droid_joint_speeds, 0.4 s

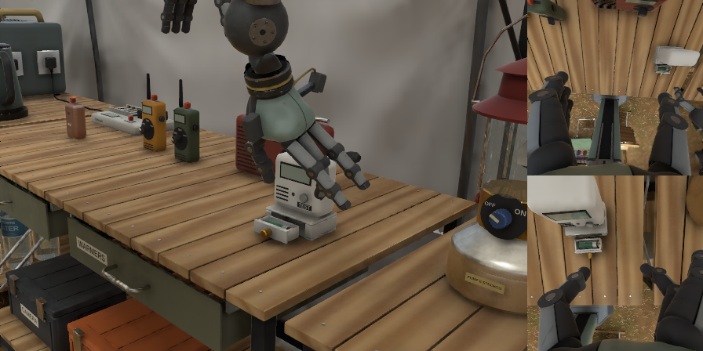R joints 116 71 -122 131 -66 -16 -127, 478 -325 124, 37 2 -93, 5 -100 -1, 75, tips 0 -47 145, 23 102 129, 0 45 146, -23 102 129. L joints 132 -3 -121 74 -71 49 -107, 560 -25 320, 0 0 -100, 0 -100 0, 126, tips 0 76 145, 23 -74 147, 0 -74 147, -23 -74 147. Torso joints 688. Camera -94 -816 364, 69 66 -30, 70 -71 3

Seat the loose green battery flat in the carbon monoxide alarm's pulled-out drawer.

done
